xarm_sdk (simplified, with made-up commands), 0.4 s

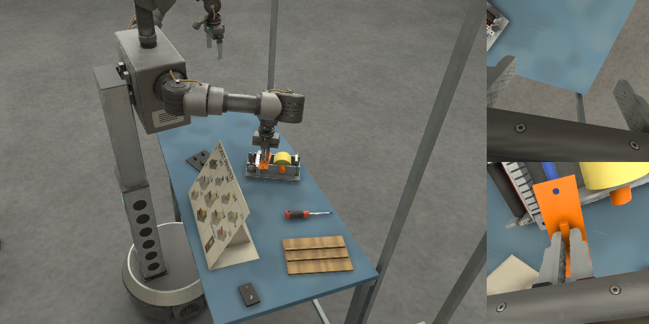R 436 -232 976, -1 -3 -100, 79 -62 1, 7. L 361 140 1333, 0 0 -100, 0 100 0, 110. Base. Camera -248 -1452 2124, 33 69 -64, 91 -42 0
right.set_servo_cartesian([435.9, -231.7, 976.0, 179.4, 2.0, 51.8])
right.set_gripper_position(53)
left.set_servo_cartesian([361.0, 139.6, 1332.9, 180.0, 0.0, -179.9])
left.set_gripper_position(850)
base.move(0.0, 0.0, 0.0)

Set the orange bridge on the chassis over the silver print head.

right.set_servo_cartesian([440.1, -166.7, 952.3, 179.8, 0.1, 58.3])
right.set_gripper_position(4)
left.set_servo_cartesian([361.1, 139.7, 1332.7, 180.0, 0.0, -179.9])
